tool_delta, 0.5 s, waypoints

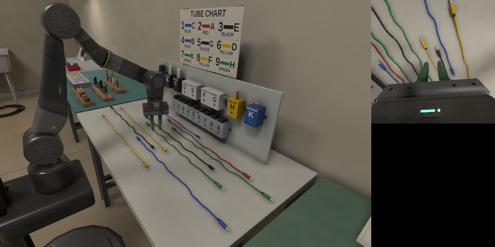R -131 452 850, -1 100 0, -96 -1 -28, 22. Base. Camera 1422, 1 45 89, 100 -1 0

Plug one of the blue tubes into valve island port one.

R550414547501501470500 B500499500
